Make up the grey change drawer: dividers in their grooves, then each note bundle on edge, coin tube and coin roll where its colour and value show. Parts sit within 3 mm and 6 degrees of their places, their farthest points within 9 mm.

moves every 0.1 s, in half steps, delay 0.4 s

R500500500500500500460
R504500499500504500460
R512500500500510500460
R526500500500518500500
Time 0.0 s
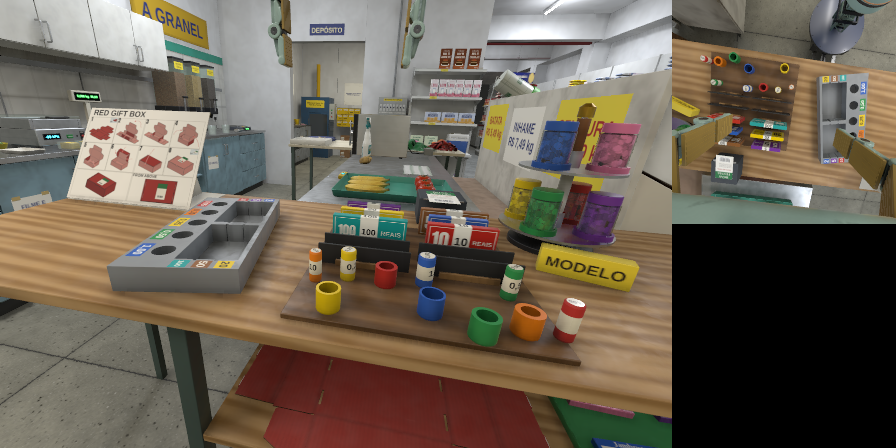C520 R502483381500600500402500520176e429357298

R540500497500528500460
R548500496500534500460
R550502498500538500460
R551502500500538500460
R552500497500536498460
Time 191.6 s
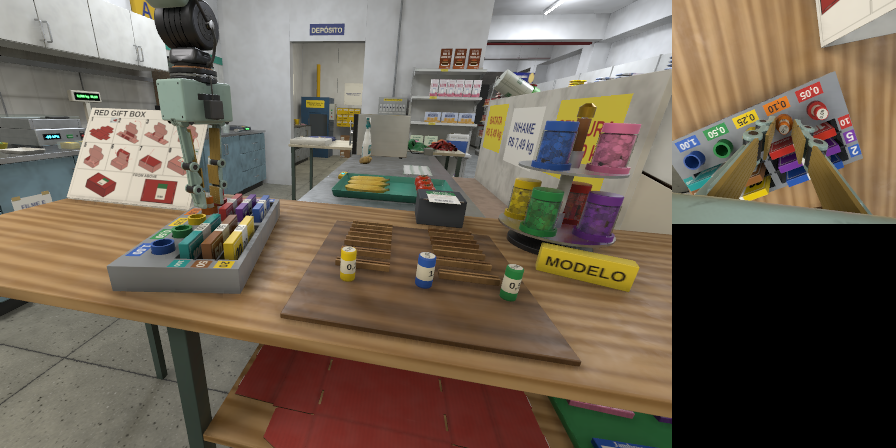C520 R427547420501600500550500586032e404377341

R562442457
R578462444
R591484438
R594494435
R596500435
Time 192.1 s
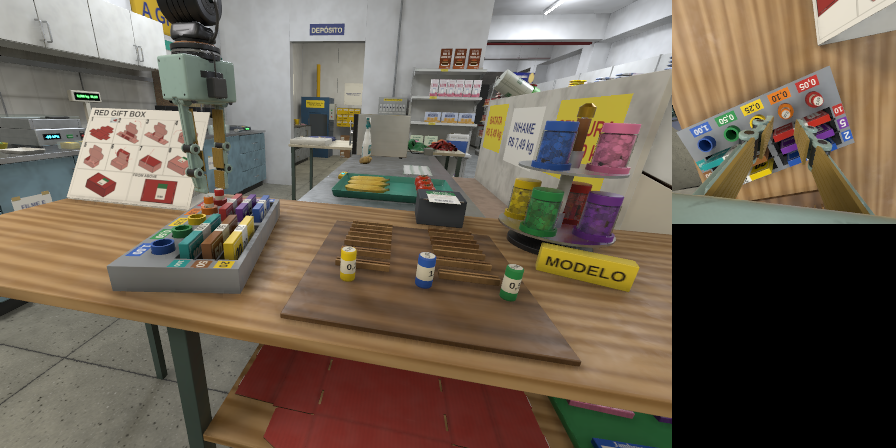C520 R433535416501600500550500586041e405372335

R596502433
R596500433
R594500433
R594500433
R594500433
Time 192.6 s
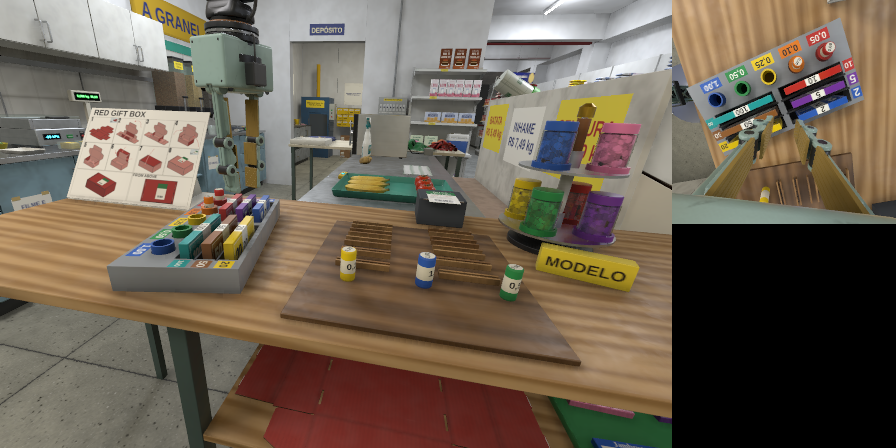C520 R454532401500600501550500586041e417367323

R596500435
R596502435
R593508436
R589518438
R576536448
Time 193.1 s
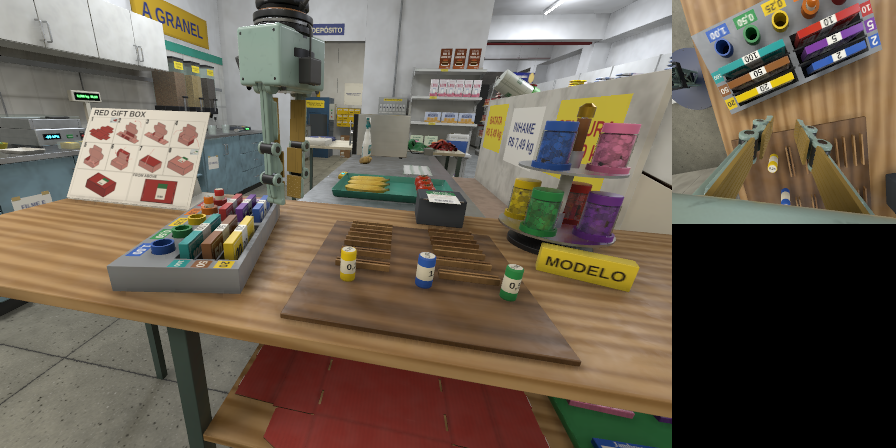C520 R481532382499600501550500586041e430365313

R560552459
R536550476
R520538486
R507520495
hold
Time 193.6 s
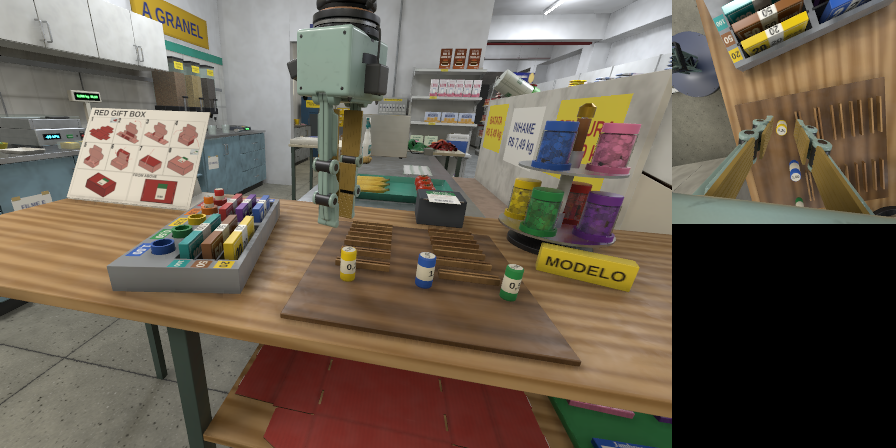C520 R503537366499600500550500586041e444368306

hold
hold
R500508500500500500500
R500518500
R500530502
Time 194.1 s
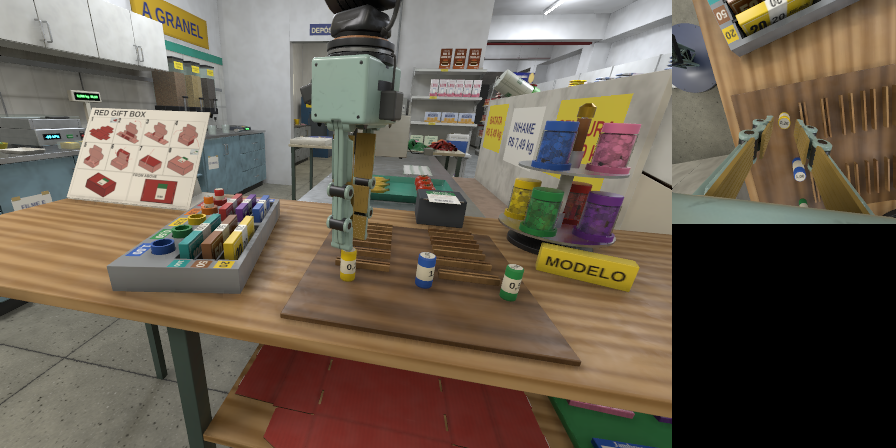C520 R507543363500600500550500586041e450372308

R500538502
R500532500
R500522500
R500508500
hold
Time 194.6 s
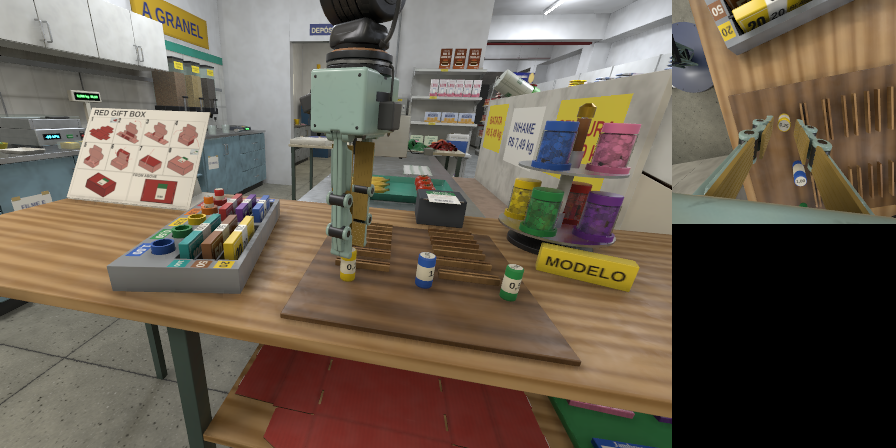C520 R507548364500600500550500586041e451374309

hold
hold
R500500500500500500460
R500500500500500500460
R500500500500500500460
hold
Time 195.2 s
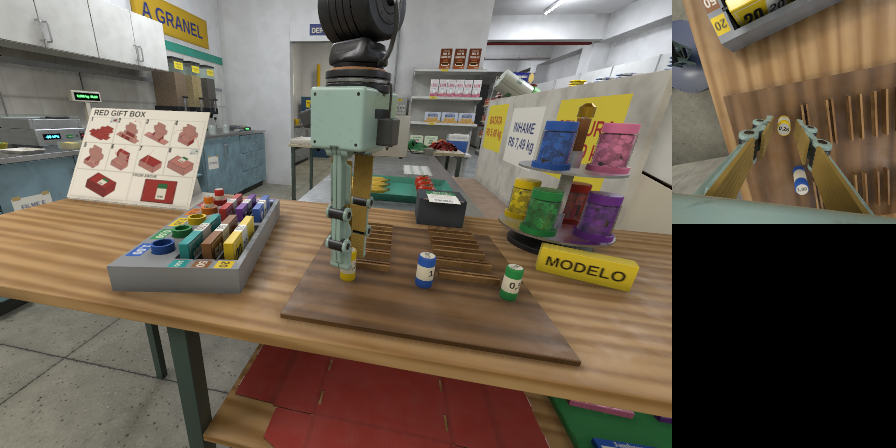C520 R507552364500600500550500586041e453376311

hold
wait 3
R500490500
R498474500
R489446506
R478422512
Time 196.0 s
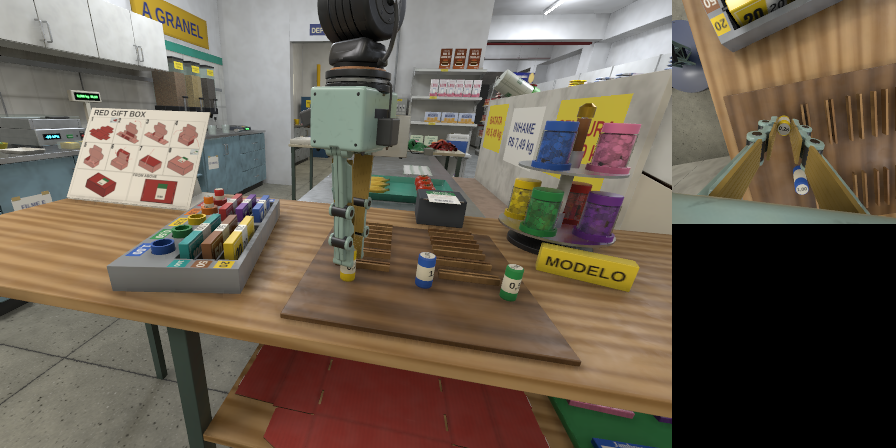C520 R507552364500600500550500586024e453376311

R459414519
R442420526
R425438535
R414454541
R408476546
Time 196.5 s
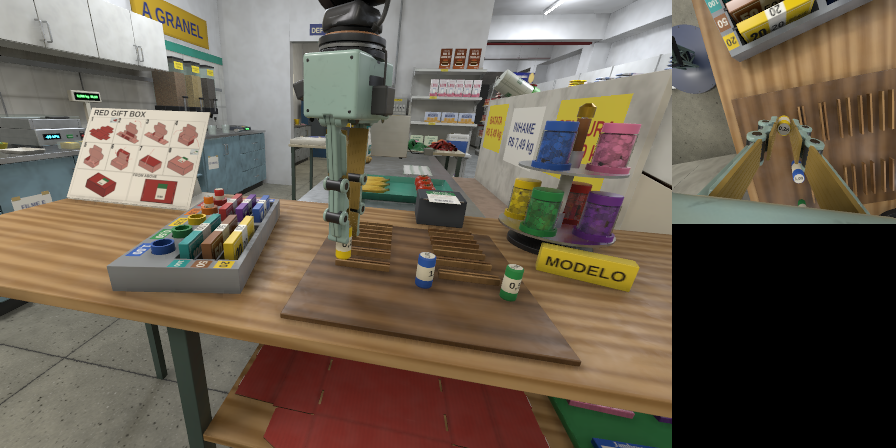C520 R504539365501600500550499586024e447371308

R402490547
R401498547
R401500547
R402502547
R402502547
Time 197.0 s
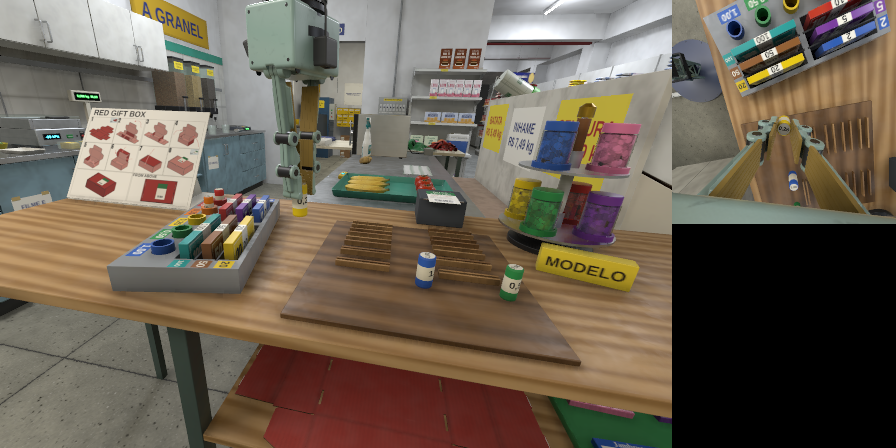C520 R483527375502600499550500586024e431362307

R402500547
R401500547
R400502545
R404504545
R416508541
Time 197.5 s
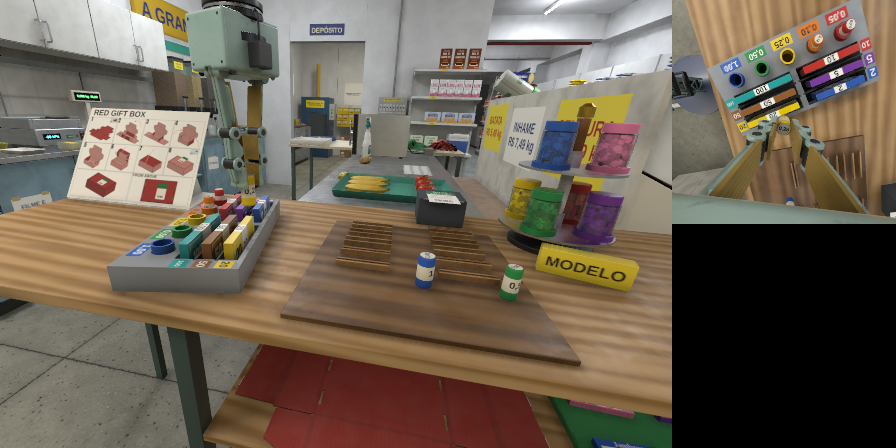C520 R458527388502600499550500586024e417360313

R427516535
R447532525
R467546518
R485544509
R494532501
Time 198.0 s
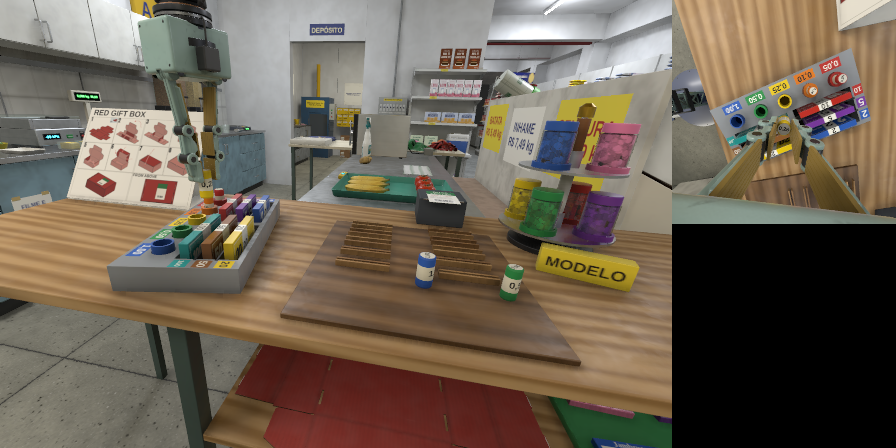C520 R434528399502600499550500586024e405361319

R500516498
R500506500
hold
hold
R500502500
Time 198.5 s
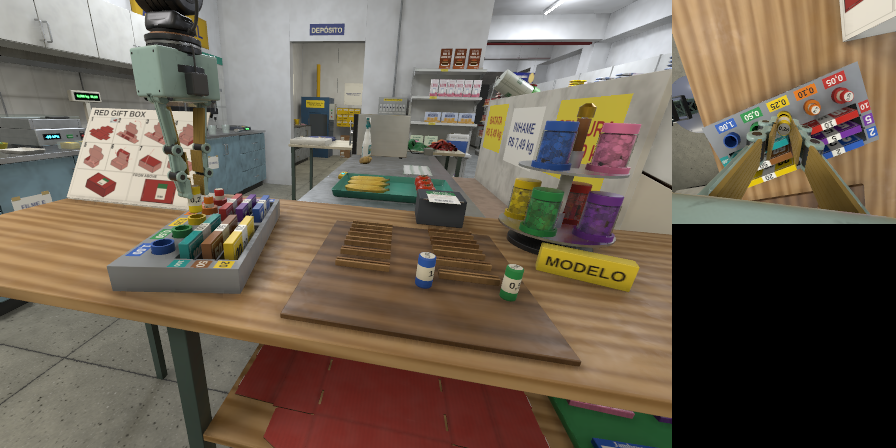C520 R427537402500600499550500586024e403365326

R500508500
R500512500
R500514502
R500516500
R500522500
R500526500
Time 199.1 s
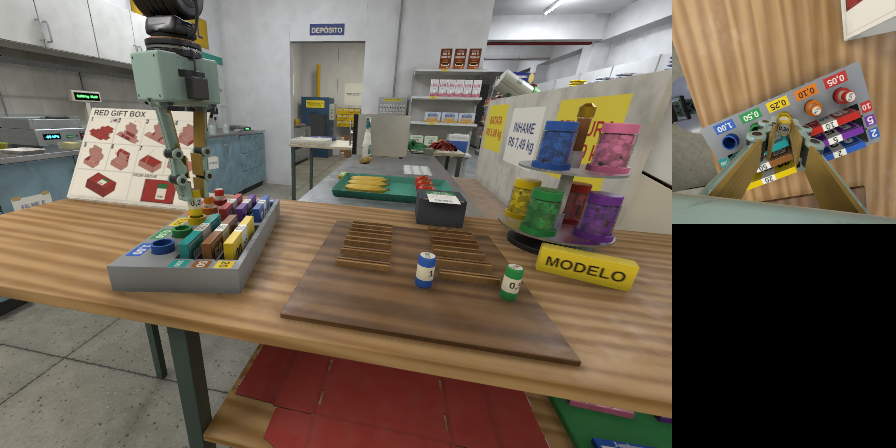C520 R427539402500600500550500586024e403366327

R500526500
R500522500
R500516498
hold
R500504500
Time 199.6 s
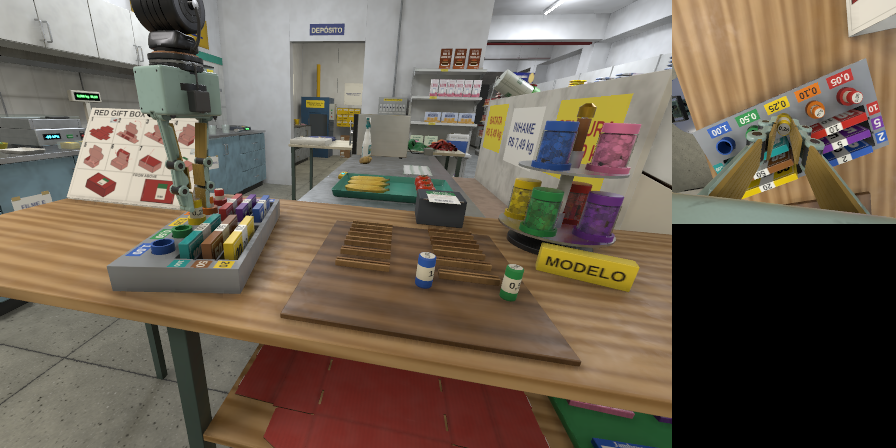C520 R427544403500600500550500586024e404369330

hold
hold
R500502500500500500513
R500500500
hold
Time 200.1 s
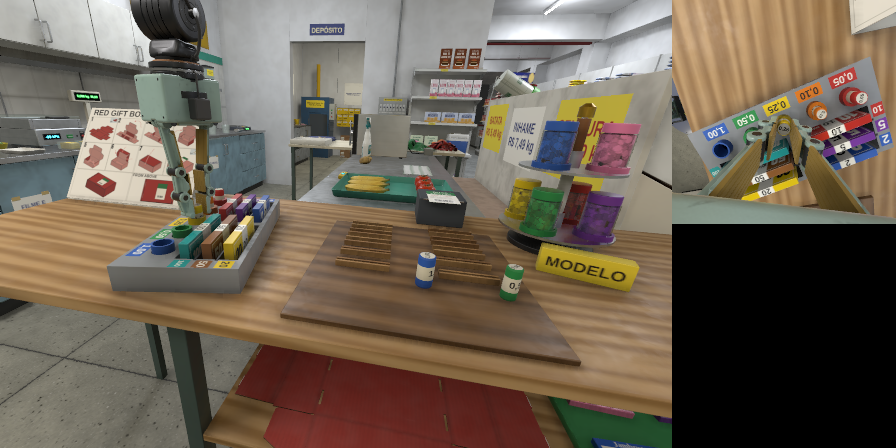C520 R427547402500600500550500586024e405370332

hold
hold
hold
hold
hold
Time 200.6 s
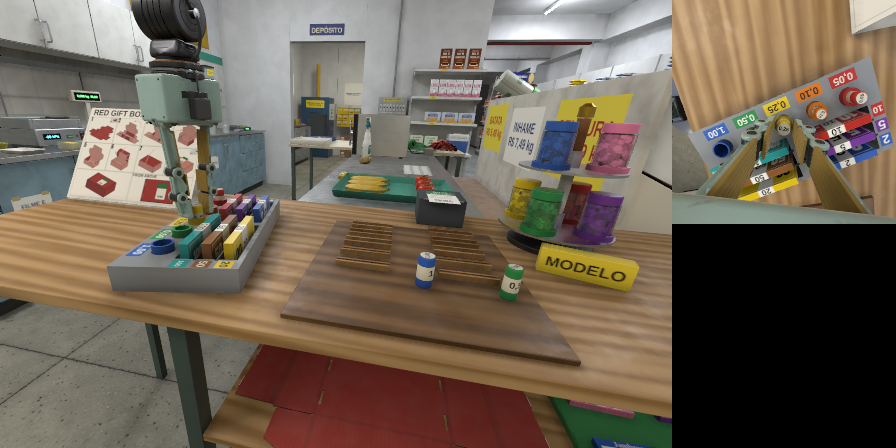C520 R427547403500600500550500586038e405370332

R502486498
R508470497
R523448492
R542436487
R569442476500500500500
R588460471
R602482466
R605494464
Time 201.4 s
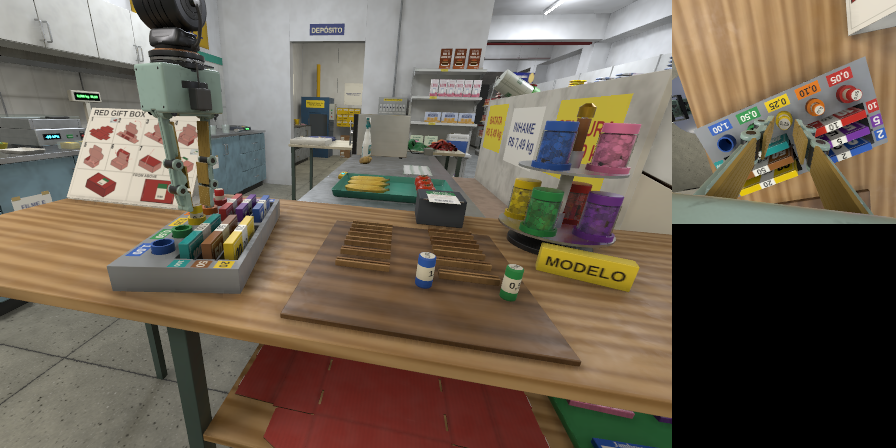C520 R429541402500600500550500586038e405367328

R605500462
R605500464
R605500464
R605502464
R605502464
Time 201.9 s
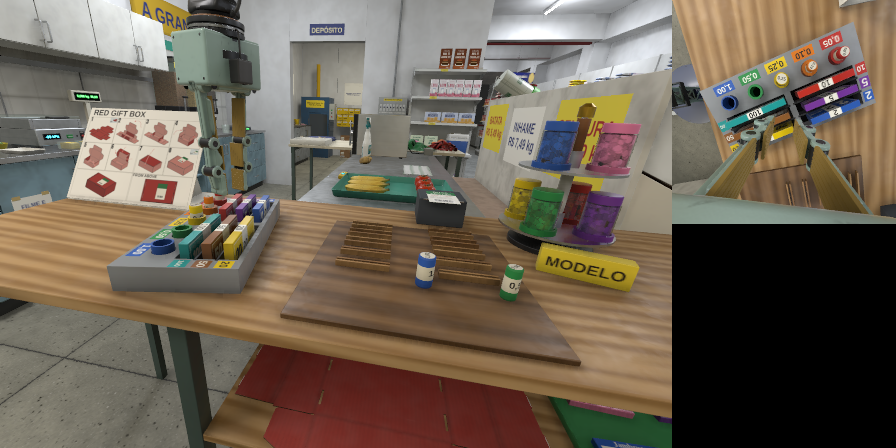C520 R452532394499600500550500587038e416363319

R607500463
R605500464
R605502464
R605502464
R607500463
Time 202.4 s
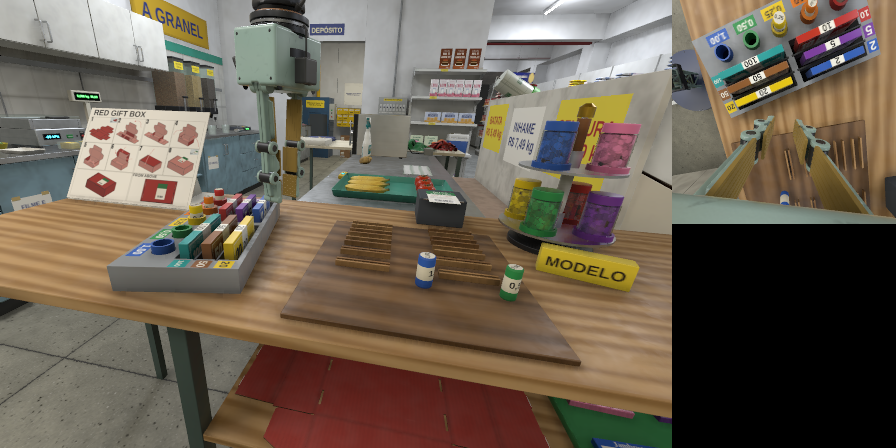C520 R479532384499600500550500587038e430366314

R605500464
R605502464
R605502464
R605502464
R605502464
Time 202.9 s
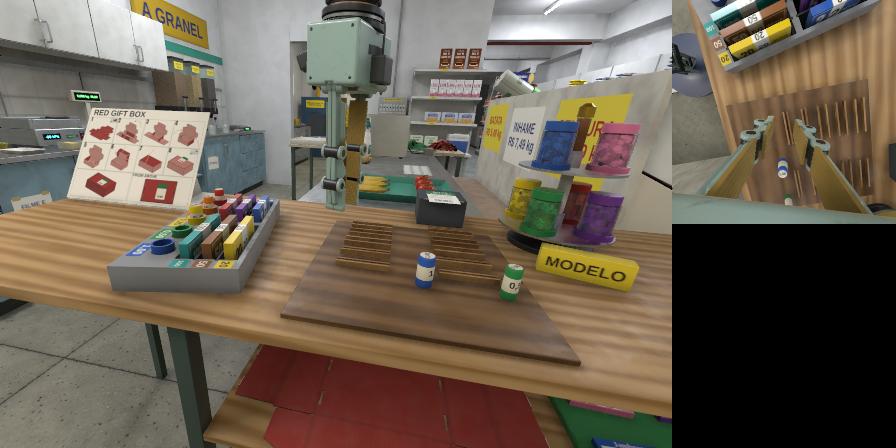C520 R507531375499600500550500587038e445371309

R606500466
R606500466
R605504464
R601512465
R596522467
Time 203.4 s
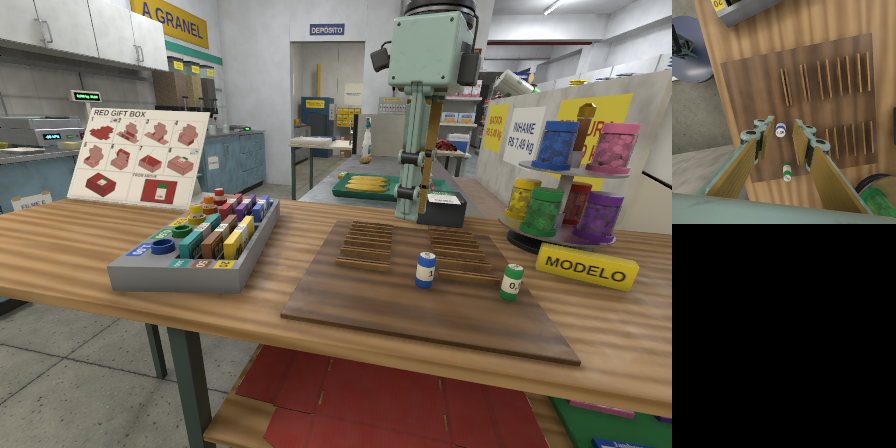C520 R534531365499600500550501587038e461378304

R581538474
R564552481
R539550489
R519536495
R506516499
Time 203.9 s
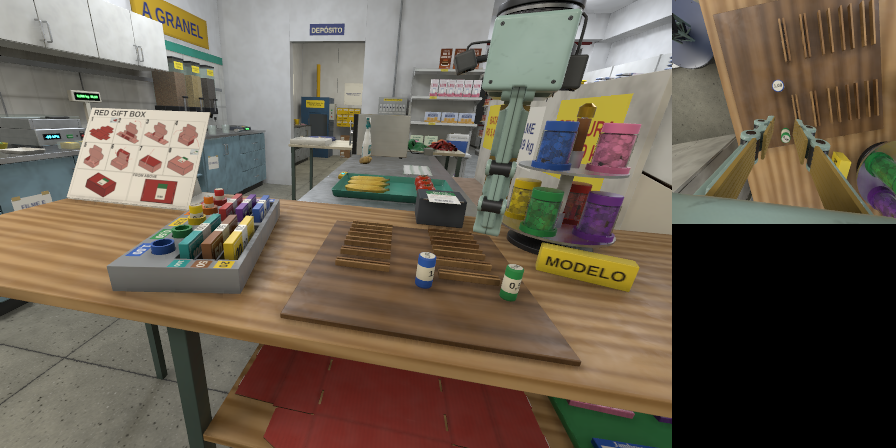C520 R561533355498600500550501587038e477388300

hold
hold
hold
R500510500500500500503
R500520500
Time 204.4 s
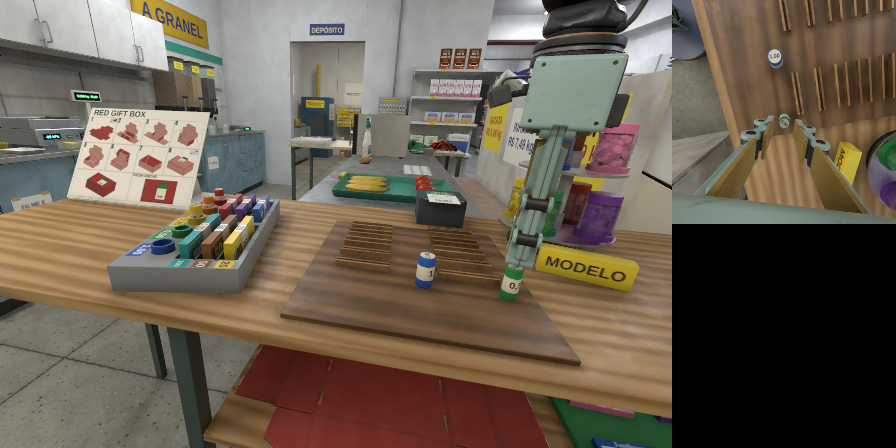C520 R571543352499600500550501587038e485397301

R500534500
R500540500
R500534500
R500522500
hold
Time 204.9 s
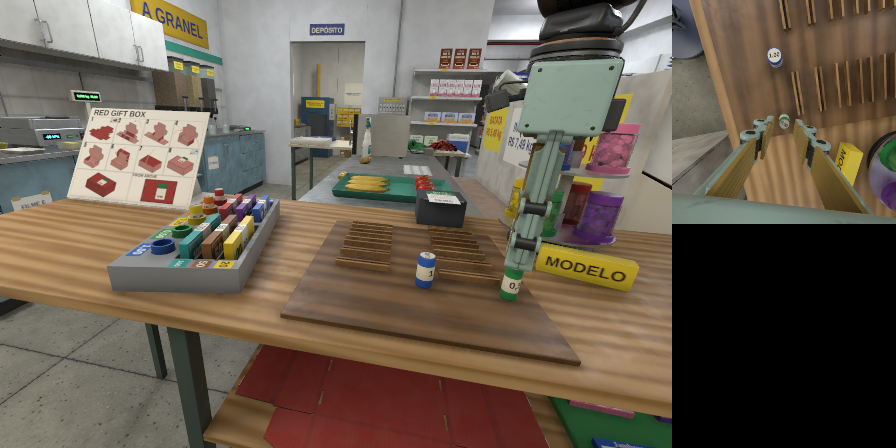C520 R571545352500600500550500587041e485397301

R500502500
hold
hold
R500500500500500500460
hold
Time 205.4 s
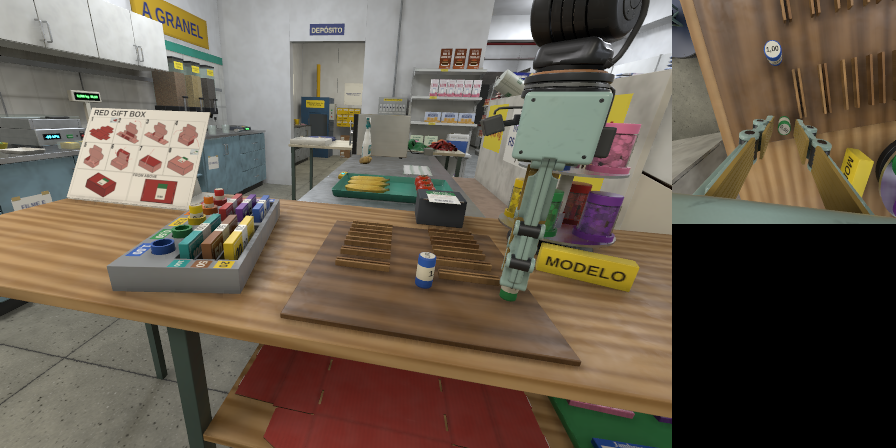C520 R571552352500600500550500586041e487401302

hold
hold
hold
hold
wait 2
R500488500
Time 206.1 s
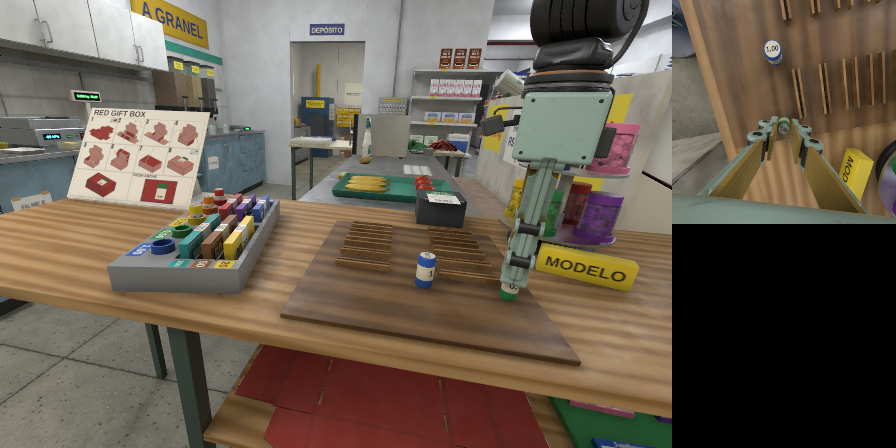C520 R571552352500600500550500586023e487401302

R496470501
R484438503
R471416507
R447408513
R426420517
R406442520
R396460522
